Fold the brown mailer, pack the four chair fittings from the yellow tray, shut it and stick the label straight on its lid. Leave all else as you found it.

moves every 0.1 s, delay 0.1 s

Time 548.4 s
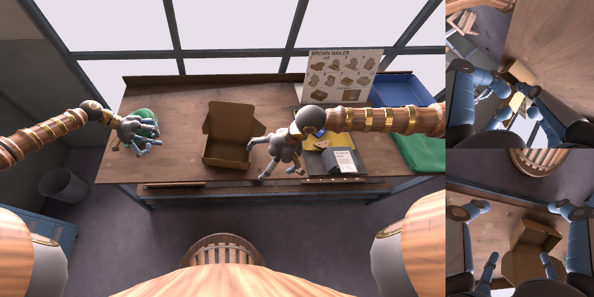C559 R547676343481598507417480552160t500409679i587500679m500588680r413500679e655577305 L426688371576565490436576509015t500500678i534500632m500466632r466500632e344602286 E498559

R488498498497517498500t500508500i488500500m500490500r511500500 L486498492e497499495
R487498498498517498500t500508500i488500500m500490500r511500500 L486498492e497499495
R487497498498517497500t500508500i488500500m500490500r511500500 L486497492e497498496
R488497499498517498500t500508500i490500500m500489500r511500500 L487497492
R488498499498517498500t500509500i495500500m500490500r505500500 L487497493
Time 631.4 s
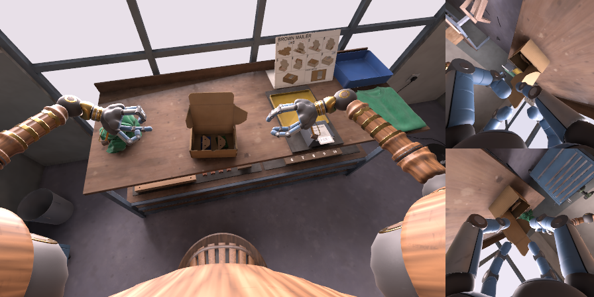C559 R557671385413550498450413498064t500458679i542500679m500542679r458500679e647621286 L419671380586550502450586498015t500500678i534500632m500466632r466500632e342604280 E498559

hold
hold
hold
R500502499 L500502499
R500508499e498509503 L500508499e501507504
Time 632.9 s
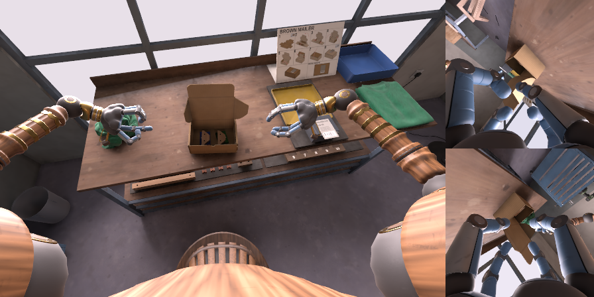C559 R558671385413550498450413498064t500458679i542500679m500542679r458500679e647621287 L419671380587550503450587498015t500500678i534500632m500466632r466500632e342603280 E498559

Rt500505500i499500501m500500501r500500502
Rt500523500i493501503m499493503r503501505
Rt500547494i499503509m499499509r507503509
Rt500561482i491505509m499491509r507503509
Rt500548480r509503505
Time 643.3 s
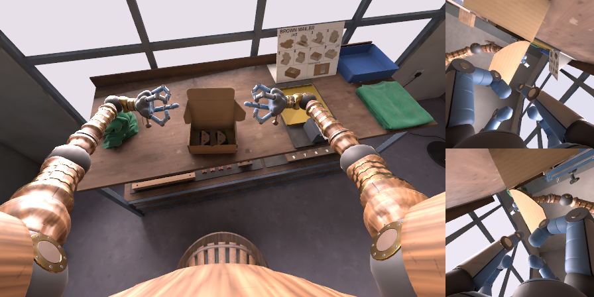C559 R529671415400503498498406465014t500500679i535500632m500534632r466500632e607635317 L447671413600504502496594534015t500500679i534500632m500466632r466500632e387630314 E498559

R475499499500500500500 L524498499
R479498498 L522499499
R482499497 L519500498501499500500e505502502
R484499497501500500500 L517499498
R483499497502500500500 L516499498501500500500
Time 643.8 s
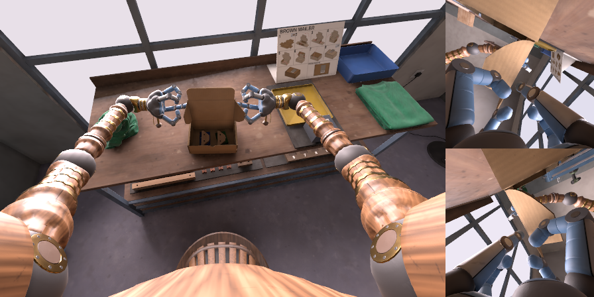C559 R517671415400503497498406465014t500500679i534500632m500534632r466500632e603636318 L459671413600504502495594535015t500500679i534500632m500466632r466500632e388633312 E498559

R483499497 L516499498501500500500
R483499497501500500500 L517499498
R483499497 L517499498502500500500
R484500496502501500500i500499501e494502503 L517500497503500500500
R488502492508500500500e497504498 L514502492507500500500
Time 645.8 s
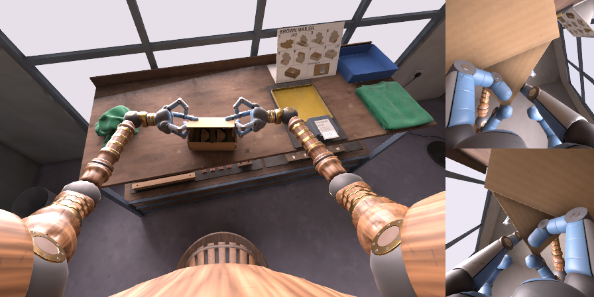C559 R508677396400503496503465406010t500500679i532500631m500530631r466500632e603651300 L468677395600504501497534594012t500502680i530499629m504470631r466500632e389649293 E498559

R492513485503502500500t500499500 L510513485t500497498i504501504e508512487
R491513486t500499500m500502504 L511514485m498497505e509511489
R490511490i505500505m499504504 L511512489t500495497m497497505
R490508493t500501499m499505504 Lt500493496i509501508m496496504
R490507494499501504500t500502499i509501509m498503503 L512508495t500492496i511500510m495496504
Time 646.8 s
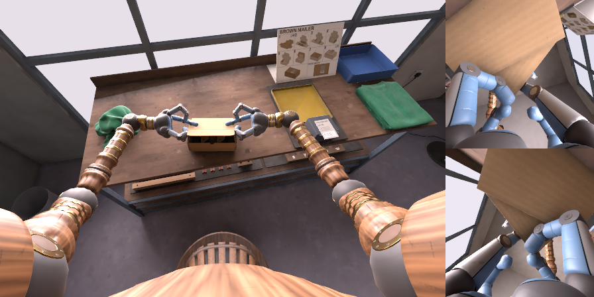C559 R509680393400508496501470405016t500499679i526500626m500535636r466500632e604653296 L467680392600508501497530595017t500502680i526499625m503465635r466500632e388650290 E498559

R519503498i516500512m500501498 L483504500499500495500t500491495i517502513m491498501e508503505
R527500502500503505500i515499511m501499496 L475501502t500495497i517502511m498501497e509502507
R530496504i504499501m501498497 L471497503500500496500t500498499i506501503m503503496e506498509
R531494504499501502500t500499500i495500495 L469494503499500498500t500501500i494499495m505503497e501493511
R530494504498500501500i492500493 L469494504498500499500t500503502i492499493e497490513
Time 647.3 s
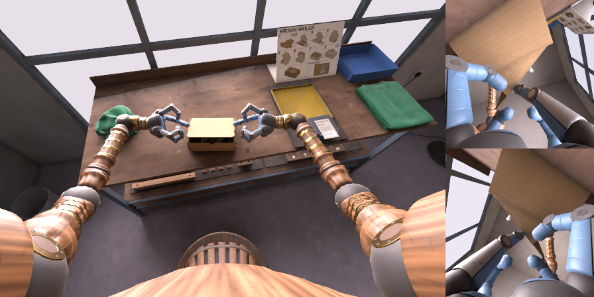C559 R519680393400504499499469405015t500501678i543500639m500536633r466500632e606653292 L457680392600504500498531595010t500494675i545501640m496464634r466500632e389650291 E498559

R530494505496500500500 L469494505497500500500t500505503i492499494m502501499e493486515
R530494507494500500500 L469493506495500500500t500505503i495500497e491483517
R529493507493500500500i498500499 L470493507493500500500e491481519
R525494506494500500500 L474494507493500500500
R514497502497500500500 L486496503496500500500
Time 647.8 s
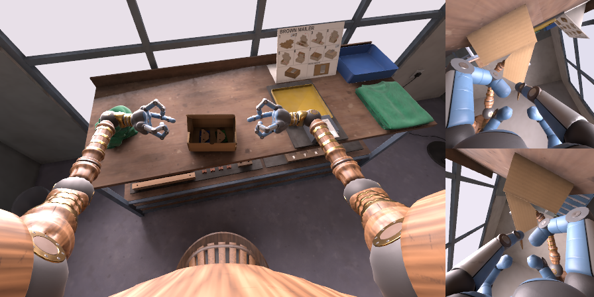C559 R537677397400504500499460409015t500500678i535500632m500535632r466500632e613648296 L438677396600504500498540592014t500500678i534500632m500466632r466500632e385643298 E498559

R504499499499500500500
hold
hold
hold
hold
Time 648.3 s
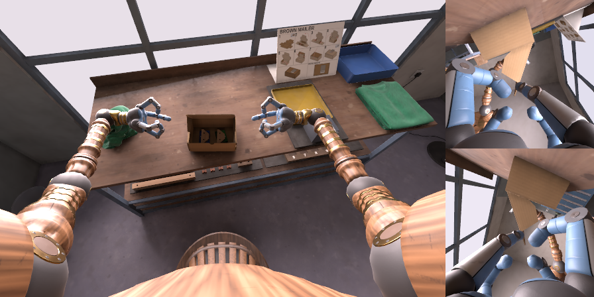C559 R539677397400503500499458409015t500500678i534500632m500535632r466500632e613647296 L436677397600504500498542591015t500500679i534500632m500466632r466500632e384642299 E498559

L500500498
L500500498
R500500498
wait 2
R500499499
Lt500497499i498499507m500503507r503500507
Lt500492496i493498528m500507528r508499527
Lt500479487i494497546m499504547r502498547
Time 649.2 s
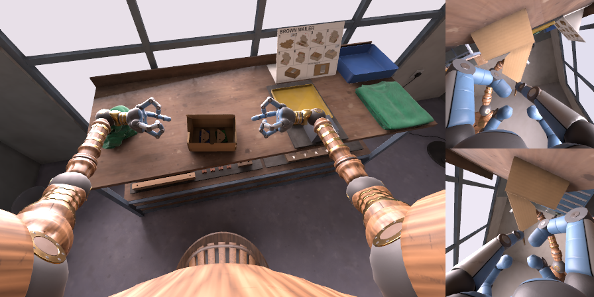C559 R539677397400504500499458409015t500500678i534500632m500535632r466500632e613648296 L436677397600504500498542591009t500497677i532499643m500468643r468500643e384642299 E498559

Lt500476483i499496546m499501546r501497546
Lt500482487i501496528m499499528r499497528
Lt500490493
Lt500495496i497499501m500503501r503499501
Lt500497497m500504499r502500500
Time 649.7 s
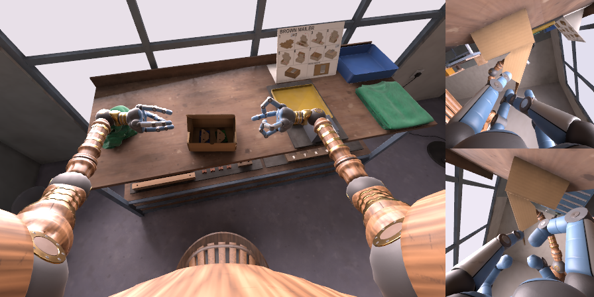C559 R539677397400504500499458409015t500500678i534500632m500535632r466500632e613648296 L436677397600504500498542591000t500473662i533495690m499464691r467496690e384642299 E498559

Lt500496497m500504499
Rt500491504i504500509m500502507r496500509
Rt500460512i528500535m500515530r472500535
Rt500422510i569500543m500546545r431500543
Rt500411498i599500518m500567536r401500518 Lt500498498m500503499
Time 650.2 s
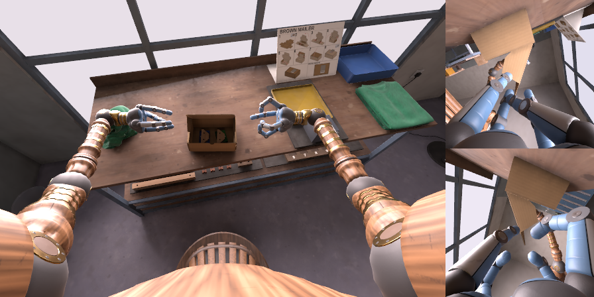C559 R539677397400504500499458409071t500460690i561500667m500551663r439500667e613648296 L436677397600504500498542591000t500473661i532495690m499464690r468496690e384642299 E498559

Rt500431489i579500495m500553517r421500495
Rt500464489
Ri514500490m500513498r486500490 Lm500502500
Ri509500493m500507499r491500493
Rt500498499 Lm500501500
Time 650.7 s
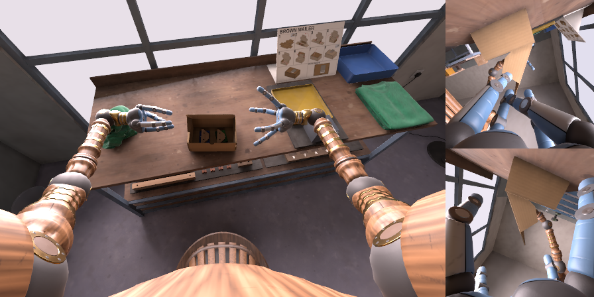C559 R539677397400504500499458409195t500391679i642500661m500608679r358500661e613648296 L436677397600504500498542591000t500473661i532495690m499464690r468496690e384642299 E498559

Rt500505501m500494502 Lm500504499
Rt500514505m500491503
Rm500491503
Rt500514504m500491503
Rt500514503m500491502 Lm500502499
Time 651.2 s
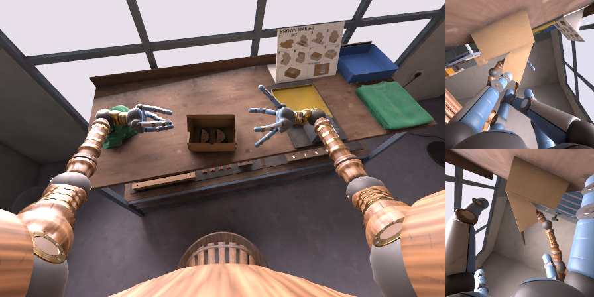C559 R539677397400504500499458409175t500405684i646500657m500600682r354500658e613648296 L436677397600504500498542591000t500473661i532495690m499465690r468496690e384642299 E498559

Rt500514503m500491502
Rt500514502m500490502 Lm500501500
Rt500514502m500490502 Lm500499500
Rt500514501m500490501
Rt500514500m500490501 Lt500498498m500502500
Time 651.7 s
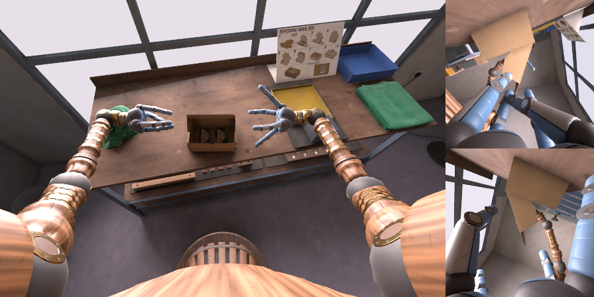C559 R539677397400504500499458409137t500428688i646500657m500585685r354500658e613648296 L436677397600504500498542591000t500472660i532495690m499463690r468496690e384642299 E498559

Rt500514500m500490501 Lt500498498m500505500
Rt500514499m500490501
Rt500515498m500490500 Lm500504499
R499497497497502500500t500516497m500490500 L501499500497497502500t500498498m500504499
R499494494492505501500t500516497m500490500 L503498502492493505500m500503499
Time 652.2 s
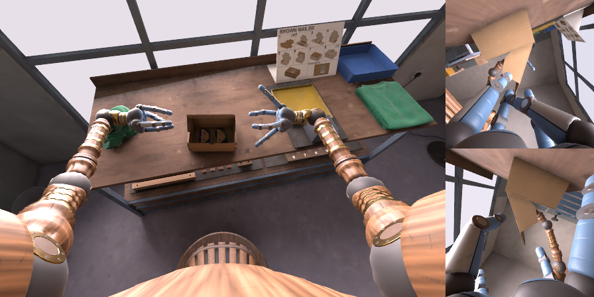C559 R539677397400504501498456410099t500451686i646500657m500570686r354500658e613648294 L436677397600505502496544590000t500472661i532495690m499464690r468496690e384643297 E498559

R498491492490507501500t500516496m500491500e504510478 L504495503490489507500t500499499m500504499
R498490491489508501500t500515495m500491499e504510476 L503495504489487508500
R499490492488508502500t500511495m500491499e502510476 L503496505488487508500m500503499
R498491493488508502500t500506497m500491499e500510477 L504496506489488508500t500499499
R498492493489508501500m500491499e499509477 L504497506489488508500
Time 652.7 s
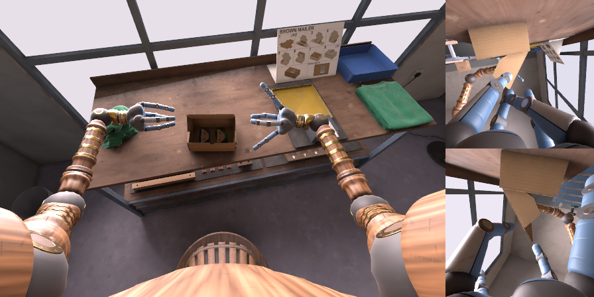C559 R538672394401503515486437423065t500472679i646500657m500556685r354500658e615654280 L438676401595522521470559575000t500473661i532495690m499465690r468496690e380649283 E498559

R498491492489508501500m500491499e499508477 L504496505488488508500m500501500
R498490492489508502500m500491498e499507478 L504496505489487508500
R498490492489508502500m500491498 L504496505489487508500e490497491
R498490492489508501500m500491498 L504496505489488508500
R498490493489507501500m500491498 L504496505489488508500
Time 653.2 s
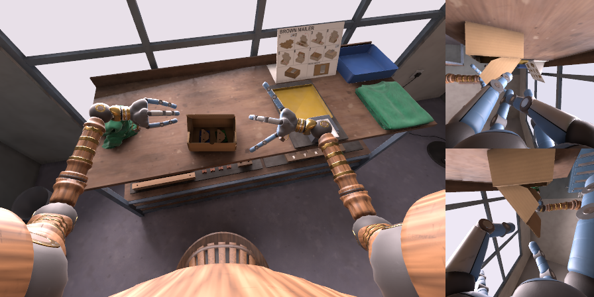C559 R537667391405506530477422442051t500473679i646500657m500543683r354500658e615659266 L440675406584542535445567551000t500473661i532495690m499464690r468496690e376648277 E498559

R498490493489507502500m500492498 L505496506488488508500
R498491492489508502500m500492498 L505496506488488509500m500503500
R498490492489508501500m500493498 L505496506489488509500
R498490492488507501500m500494498e510496486 L505496506489488508500m500504499
R499491492488507501500m500494498e513494488 L505496506489488508500
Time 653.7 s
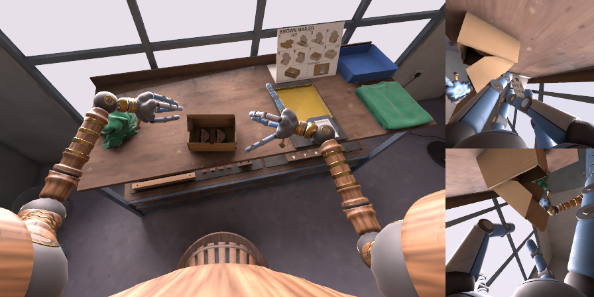C559 R536662388410511542473410465040t500473679i646500657m500532680r354500658e616659256 L442674410566563540426564521000t500473661i532495690m499463691r468496690e370642281 E498559

R498490493489508501500m500495499e513494488 L505496506488488508500m500504499
R498490493489508501500e514492490 L505496506488488508500m500504499
R498490492489507501500e515490493 L505496506489488509500
R498490492489507501500e516489495 L506497506489488509500
R498490493489508501500e517489496 L506497507488488508500t500499499m500502499
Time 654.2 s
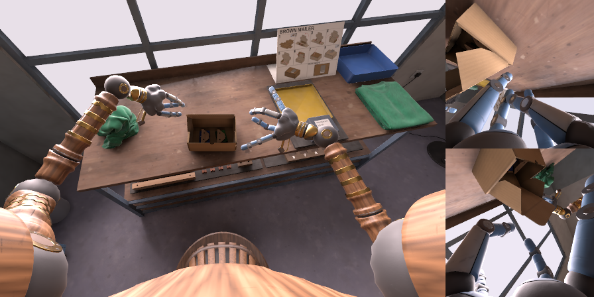C559 R535657385417520552471405490035t500473679i646500657m500527679r354500658e625655249 L444674413546581537416553489000t500473661i532495690m499465690r468496690e368633293 E498559

R498490493489508502500e515489498 L505496507488488508500
R498490492488508502500e512491499 L505496507489488508500
R497490492488508501500 L506497506489487508500m500499500
R497490493489508501500 L506498506489487508500m500502500
R497490493489507501500 L507497507489488508500t500499499m500503500
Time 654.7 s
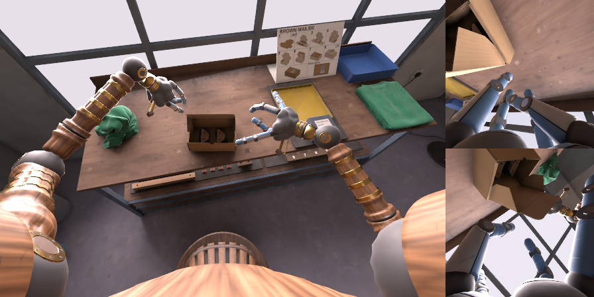C559 R533653382425530559474405516035t500473679i646500657m500527679r354500658e630651247 L446673417525593526416535459000t500472660i532495690m499464690r468496690e374622311 E498559

R497490493488507501500 L508498507489488508500m500504500
R497490493488508501500 L509498506489487508500m500502500
R497489493489508501500 L509499506489486507500t500499499m500504499
R498489493489508501500 L511499506490486507500e528481530
R497490493488508501500 L513500506490486507500t500499499e531482529
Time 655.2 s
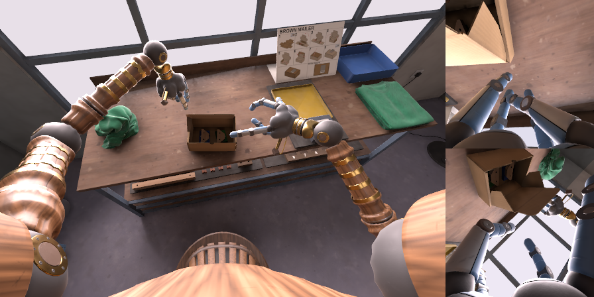C559 R532648378433542561481410540035t500473679i646500657m500527679r354500658e625654248 L450673421507599510427512433000t500473661i532495690m499465690r468496690e387612328 E498559

R496490493488508501500 L517502504492485506500t500496497e533487525
R495490493489508501500 L522504503494484504500
R494490494489508501500 L527505502496483502500t500499499m500502500
R492491493488508501500 L532508499498482501500m500502500
R490491493488508501500 L534509498500482500500
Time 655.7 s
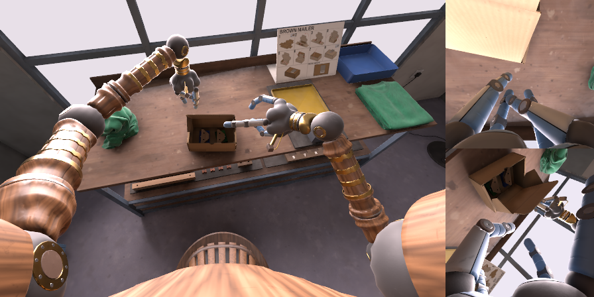C559 R530643375441554560491422562035t500473679i646500657m500527679r354500658e618658256 L463676422500600499451499413000t500472661i532495690m499463691r468496690e403610337 E498559

R487491494489508501500 L535510498501482500500t500498498m500504499
R480493496490506501500 L535510499501482500500t500499499e528504507
R470496498493505500500 L536509499501482500500e528502507
R463500499496503500500 L535511498501482500500e530504506
R460502500 L535516496501482500500t500500499e531507503
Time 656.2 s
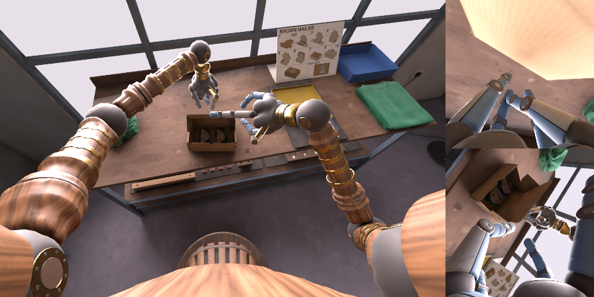C559 R517641374447563557500433574035t500473679i646500657m500527679r354500658e609660272 L483682422499600499485499401000t500473661i532495690m499464690r468496690e419613340 E498559

R459503501 L528523490501485500500e523512498
R459504502 L516533481501492499500e508521490
R468503501 L505529481501497499500t500499499e500520489
R484501499 L500514489t500498499
hold
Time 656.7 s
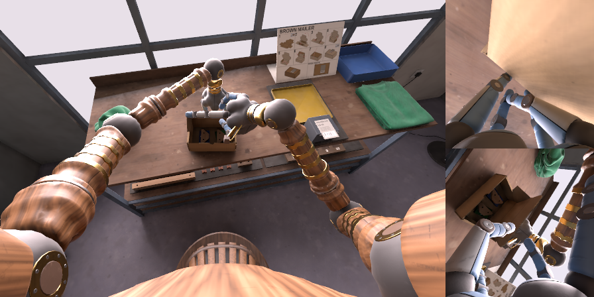C559 R500643375447563556500433575035t500473679i646500657m500527679r354500658e601661281 L492695416500600500500500400000t500473661i532495690m499465690r468496690e424621337 E498559

hold
R501499499 Lt500500499
R500499499500500500500 Lt500500499
hold
L498498499t500498499
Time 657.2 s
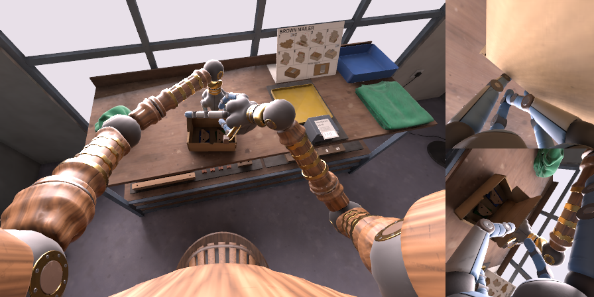C559 R500643375447563557500433574035t500473679i646500657m500527679r354500658e601661281 L492695416500600500500500400000t500474661i532495690m499465690r468496690e423621337 E498559

L498498499
hold
Lt500499499
hold
R499501499t500502500m500499500
R499507503t500503499i499500501m500495498r501500501 Lt500497497
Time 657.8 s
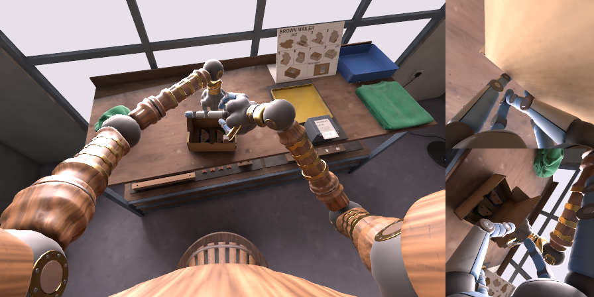C559 R500643375447563557500433574034t500473679i646500657m500527679r354500658e601661281 L491695416500600500500500400000t500473661i532495690m499465690r468496690e423621337 E498559

R499513506t500501500i500499500m500499500r500500499 Lt500496496
R499515508r500500499 Lt500498498
R499515510r499500499
R499514511i501500499 Lm500502499
R500513510
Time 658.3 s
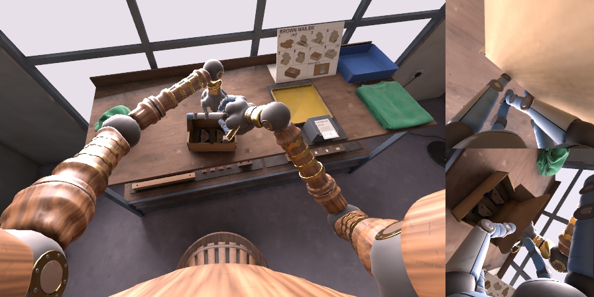C559 R500651380447563557500433574032t500474679i645499658m500525679r353500657e599663278 L491695416500600500500500400000t500472660i532495690m499464690r468496690e423621337 E498559

R500508505 Lm500501500
Lm500501500
hold
Lm500502500
Rt500502500i501501499m500498500
Rt500505500m500496500 Lt500498498
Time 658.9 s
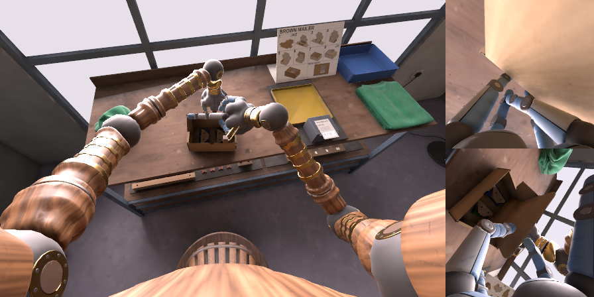C559 R500653382447563557500433574032t500474679i645499659m500526679r354500657e599663278 L491695416500600500500500400000t500472660i532495690m499463690r468496690e423621337 E498559

Rm500495500 Lm500505499
Rt500505500m500495500
Rt500505500m500495500
Rt500505500m500495500
Rt500505500m500495500
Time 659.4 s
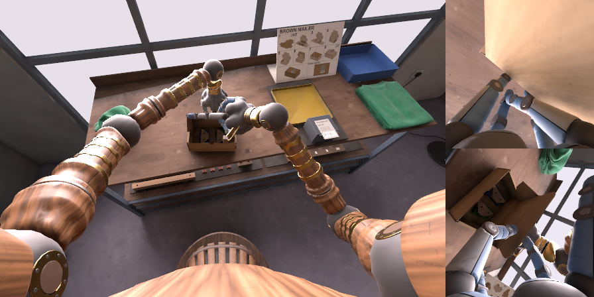C559 R500653382447563557500433574018t500482679i644500659m500519679r354500657e599663278 L491695416500600500500500400000t500472660i532495690m499464690r468496690e423621337 E498559

Rt500505500m500495500
Rt500505500m500495500
Rt500505500m500494500 Lm500503499
Rt500505500m500494500
Rt500505500m500496499
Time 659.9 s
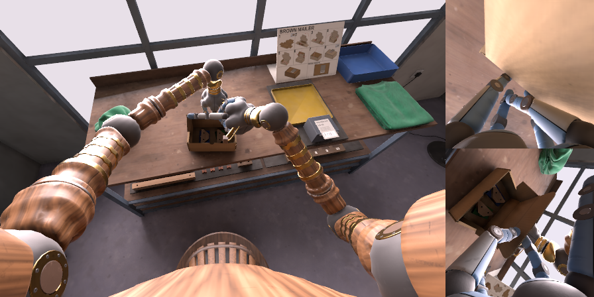C559 R500653382447563557500433574003t500489679i644500659m500512680r354500657e599663278 L491695416500600500500500400000t500472660i532495690m499464690r468496690e423621337 E498559

Rt500503498m500494496r501500501 Lm500501500
Rt500513490i499500501m500479485r506500505 Lt500499499
Rt500523482i495500504m500465472r507500506
Rt500527478i492500507m500460466r508500506
Rt500526480i491500507m500461468r508500506
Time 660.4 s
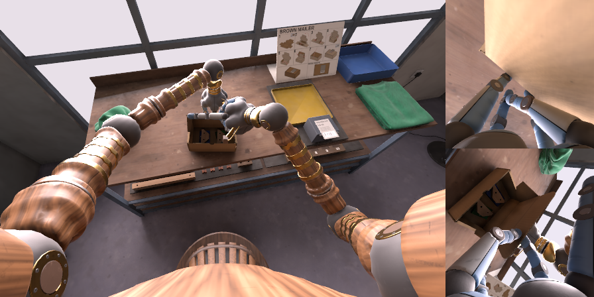C559 R500653382447563557500433574000t500493677i641500662m500509678r359500662e599663278 L491695416500600500500500400000t500472660i532495690m499463690r468496690e423621337 E498559

Ri492500506r508500506 Lt500498499m500503499
Ri492500506r508500505
Ri493500505r508500505 Lt500500499
Rr508500505 Lt500499499m500502500
Ri499500501r508500505 Lt500499499
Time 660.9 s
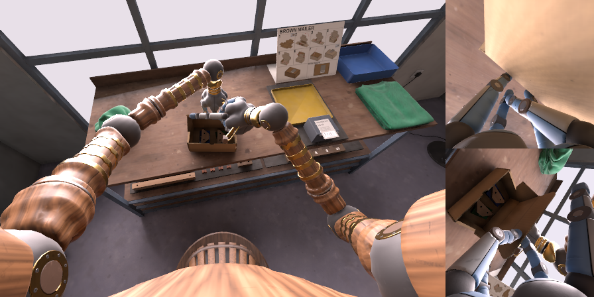C559 R500653382447563557500433574000t500493677i629500671m500509678r371500670e599663278 L491695416500600500500500400000t500472660i532495690m499464690r468496690e423621337 E498559

Rr509500505 Lt500499500
Rr508500504 Lt500499499
Lm500504499
Rr505500502 Lt500500499
R500498498
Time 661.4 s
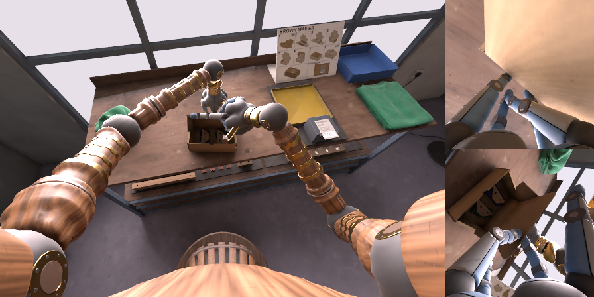C559 R500653382447563557500433574000t500493677i628500672m500509678r382500676e599663278 L491695416500600500500500400000t500472660i532495690m499463690r468496690e423621337 E498559

Lt500499499m500502499
hold
Lt500498498
Lt500499499m500502500
R499500498503500500500e502501496 Lt500499499
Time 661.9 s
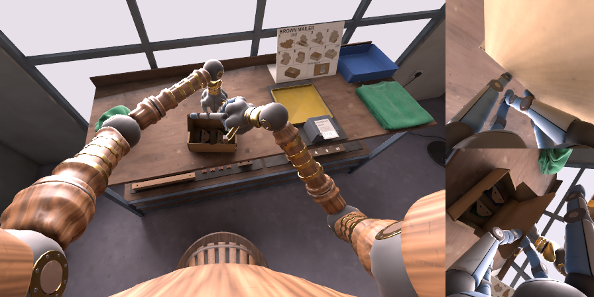C559 R500653382447563557500433574000t500493677i628500672m500509678r385500677e599663278 L491695416500600500500500400000t500472660i532495690m499464690r468496690e423621337 E498559

R499502496508500500500 Lt500501501
R500504494511500500500 Lm500502500
R500505493512500500500 Lt500499499
R500506493512500500500 Lt500496497m500503500
R500507492512500500500 Lm500504499
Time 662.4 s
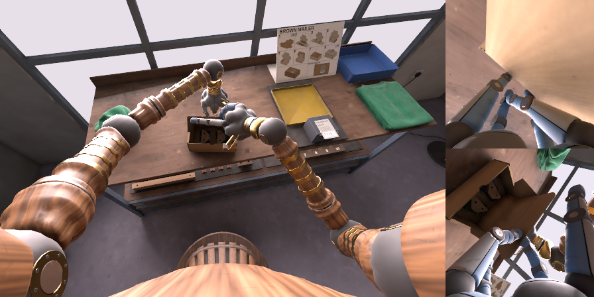C559 R500655380447551568500420560000t500493677i628500672m500509678r385500677e601666264 L491695416500600500500500400000t500472660i532495690m499463691r468496690e423621337 E498559

R500509491513500500500 Lt500499499m500505499
R500510491513500500500e521493481
R500510491512500500500e523491486 Lt500499499
R500510491512500500500m502461467e521490489 Lt500498498
R500511492512500500500e517492489
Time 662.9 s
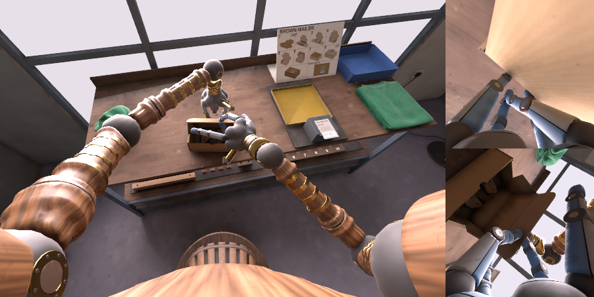C559 R500659376447534578500408540000t500494676i628500672m499509678r385500677e612662253 L491695416500600500500500400000t500472660i532495690m499463691r468496690e423621337 E498559

R500511492512500500500e511495487
R499512493512500500500e504498485 Lt500499499m500504499
R499513495513500500500e498501483
R499512497513500500500e492505482 L499499499
R499511500512500500500e485509480 Lt500499499m500503499
